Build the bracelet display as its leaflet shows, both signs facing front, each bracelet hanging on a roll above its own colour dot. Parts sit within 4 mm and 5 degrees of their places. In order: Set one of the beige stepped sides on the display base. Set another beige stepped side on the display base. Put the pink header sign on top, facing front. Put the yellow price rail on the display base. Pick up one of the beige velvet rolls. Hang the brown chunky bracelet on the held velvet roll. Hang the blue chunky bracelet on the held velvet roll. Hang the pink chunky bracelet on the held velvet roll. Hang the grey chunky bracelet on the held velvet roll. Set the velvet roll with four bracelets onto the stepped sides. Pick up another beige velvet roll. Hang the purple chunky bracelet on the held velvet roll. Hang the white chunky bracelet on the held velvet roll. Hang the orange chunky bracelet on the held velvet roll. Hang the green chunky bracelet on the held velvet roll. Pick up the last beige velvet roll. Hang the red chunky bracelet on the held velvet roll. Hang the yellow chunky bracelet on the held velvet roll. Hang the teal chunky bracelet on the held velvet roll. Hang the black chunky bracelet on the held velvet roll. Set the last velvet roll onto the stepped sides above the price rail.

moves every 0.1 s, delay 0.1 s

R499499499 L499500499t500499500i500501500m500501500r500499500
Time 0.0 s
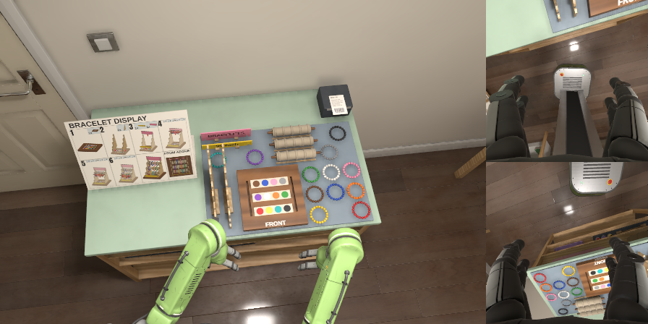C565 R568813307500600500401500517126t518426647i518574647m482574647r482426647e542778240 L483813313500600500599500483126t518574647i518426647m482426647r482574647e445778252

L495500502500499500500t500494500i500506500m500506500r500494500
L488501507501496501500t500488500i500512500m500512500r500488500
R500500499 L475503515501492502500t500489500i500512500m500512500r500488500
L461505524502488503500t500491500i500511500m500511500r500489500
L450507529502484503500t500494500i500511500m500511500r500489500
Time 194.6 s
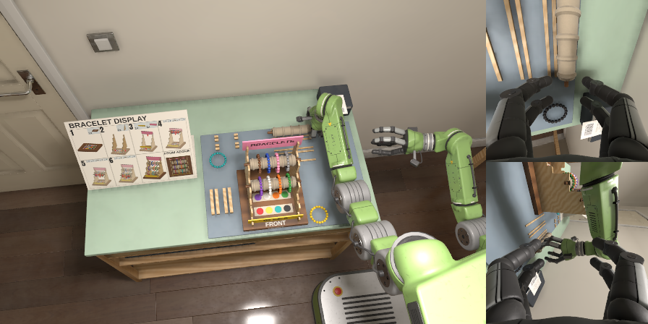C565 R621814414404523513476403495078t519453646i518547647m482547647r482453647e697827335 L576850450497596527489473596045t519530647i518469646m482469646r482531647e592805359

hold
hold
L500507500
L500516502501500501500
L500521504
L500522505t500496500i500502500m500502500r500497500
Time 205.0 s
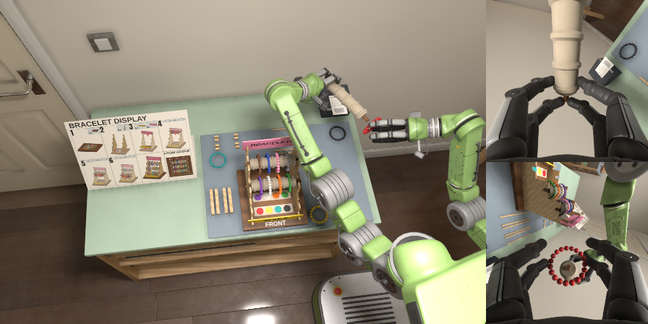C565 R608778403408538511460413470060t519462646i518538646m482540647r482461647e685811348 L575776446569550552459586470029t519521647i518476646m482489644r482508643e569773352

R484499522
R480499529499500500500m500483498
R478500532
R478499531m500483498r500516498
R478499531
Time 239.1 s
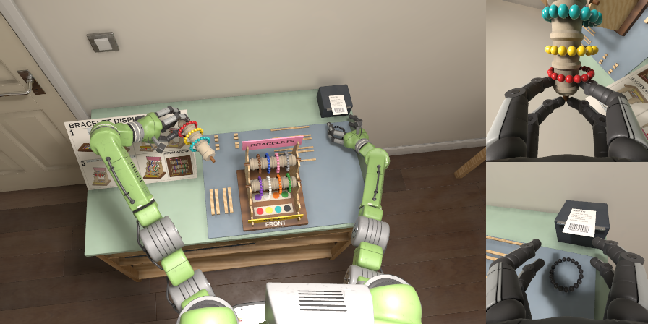C565 R603853453467545583593500537079t518453647i518548647m482547647r482453647e602805329 L456776411569551552459586470029t519521647i518476646m482490644r482508644e451772317

hold
R500505497
R499512496
R499516497
R499516498t500503500i500498500m500497500r500503500
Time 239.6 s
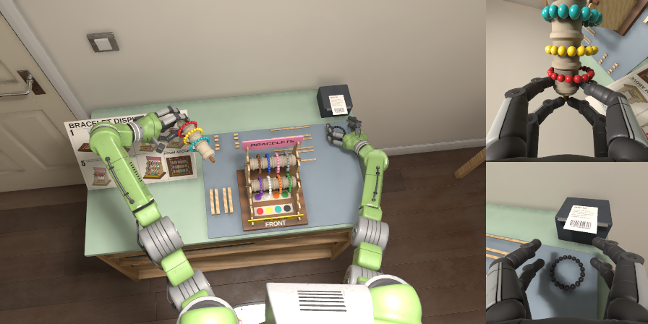C565 R602856452467545583593500537079t518453647i518548647m482547647r482453647e602806328 L456776411569551552459586470029t519521647i518476646m482490644r482508644e451772317

R499513499t500505500i500492500m500495500r500505500
R500509498i500495500
R500503499t500504500i500495500m500495500r500505500
R500502498t500504500i500495500m500495500r500505500
Rt500504500i500496500m500495500
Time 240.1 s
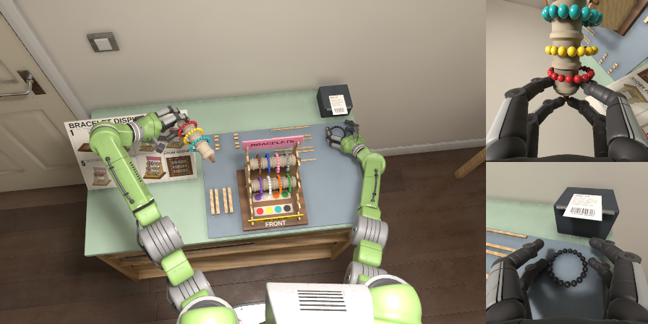C565 R602861452467545583593500537068t518457647i518542647m482543647r482457647e603808330 L456776411569551552459586470029t519521647i518476646m482490644r482508644e451772317

Rt500503500r500504500
Rt500501500i500498500m500498500r500502500
Rt500505499i500491499m500491499r500509499 L501499499
R500501498t500511498i500484497m500483498r500517498
R500500498t500514498i500481496m500478497r500522497
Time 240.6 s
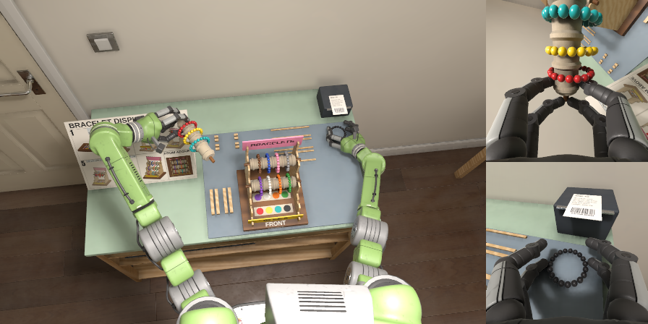C565 R602861452467545583593500537054t518464646i518534646m482542646r482460646e603808330 L456776410569551552459586470029t519521647i518476646m482490644r482508644e451772317

R500499498t500496500i500507500m500496500r500501500
Rt500491501i500513502m500495500r500501500
hold
Rm500494500
Rm500493500
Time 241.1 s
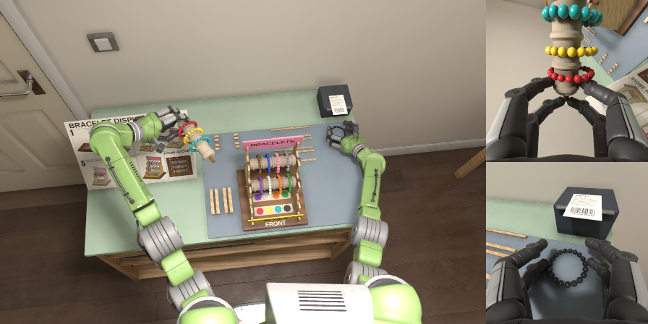C565 R602861452467545583593500537059t518462646i518537646m482541647r482460647e603808330 L456776411569551552459586470029t519521647i518476646m482490644r482508644e451772317

R499498498r500504500
R499491498m500492500
R500481498m500492500r500505500 L500498498501500501500
R500473497501499500500
R497471492502497499500m500492499r500507499
R493465481507492496500
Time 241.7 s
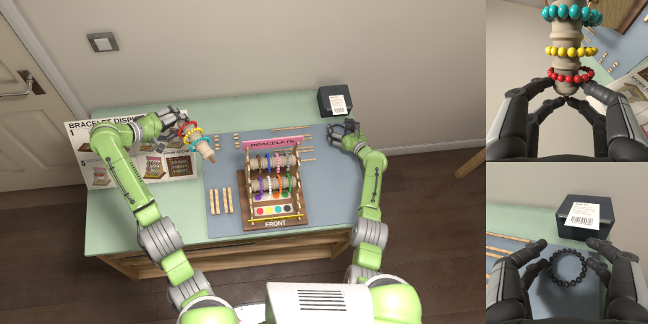C565 R602854451466545583593500538059t518462646i518538646m482540647r482459647e602807326 L456776411569551552458586471029t519521647i518476646m482490644r482508644e451773316

R489458471511486494500m500492499r500508499
R485455464514482492500m500492499r500509499
R483454460516481491500r500510499 L501498498
R481456458517479491500
R480457458518478491500m500491499r500511499
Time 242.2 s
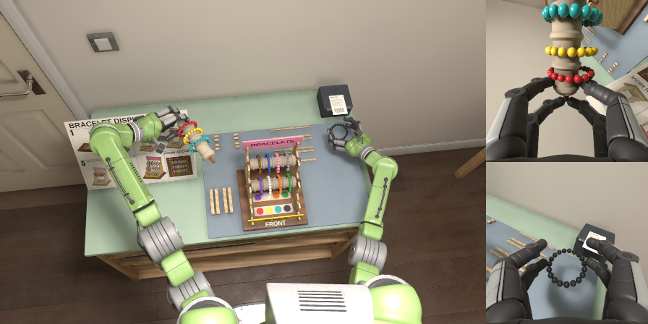C565 R594832434450533580578477558059t518462646i518538646m482539647r482459647e600812310 L456775410569551552458586471029t519521647i518476646m482490644r482508644e451772316

R478459458519478491500
R477461458519478491500r500512499
R475462458519477490500
R472463458520477490500m500490498r500512499
R470465459520477490500r500513499
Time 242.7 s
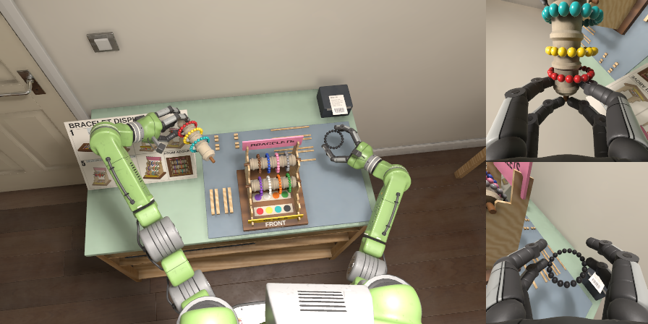C565 R583812414428521566549447569059t518462646i518538646m482540647r482459647e598814302 L456775410569551552458586471029t519521647i518476646m482490644r482508644e451772317

R467467460520477490500m500489498
R463470462520477490500e494494500
R459472463520478491500r500513498e493494501
R455474465520478491500m500488498r500514498e491494503
R451478468520478490500e490495507
